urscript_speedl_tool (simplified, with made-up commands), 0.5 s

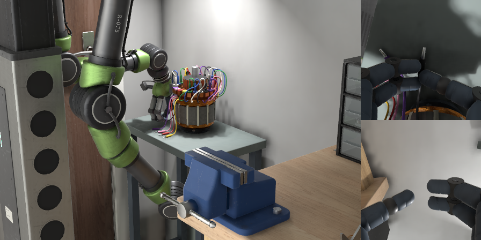R 192 674 1459, 77 0 64, -64 -1 77, 14, tips 0 -16 130, 12 15 131, -12 15 131. L -68 653 1938, -5 99 -13, 51 14 85, 0, tips 0 7 129, 12 -9 132, -12 -6 131. Base. Camera 672, 0 32 95, 100 1 0

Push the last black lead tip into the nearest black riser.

right: speedl(in_tool([0.000, 0.000, -0.001, 0.00, 0.00, 0.00]), a=5)
right: rq_move(226)
right: set_thumb([0.000, 0.000, 0.000])
right: set_index([0.000, 0.000, 0.000])
right: set_middle([0.000, 0.000, 0.000])
left: speedl(in_tool([0.021, -0.038, -0.058, -0.82, -0.29, -0.45]), a=5)
left: rq_move(255)
left: set_thumb([0.000, -0.004, -0.004])
left: set_index([0.000, 0.004, -0.002])
left: set_middle([0.000, 0.004, -0.001])
set_base([0.000, 0.000, 0.000])
